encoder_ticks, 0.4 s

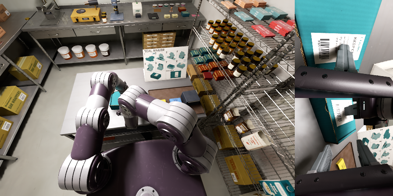R joints -47 41 47 89 53 -53 88, 455 26 151, 81 -7 -58, 57 -5 82, 60. L joints -12 75 -3 77 -2 13 -86, 601 81 88, 30 -5 -95, 94 -16 31, 0. Torso joints 918. Base. Head -8 56. Camera 11 -10 901, 55 -8 -83, -14 -99 0
1511,2520,2585,3056,2655,1443,3046,60,1917,2905,2014,2924,2020,2195,1071,0,918,0,0,2048,1956,2686

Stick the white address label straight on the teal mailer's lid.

1509,2518,2585,3058,2658,1441,3046,60,1914,2836,2045,3018,2009,2138,1080,0,917,0,0,2048,1956,2686
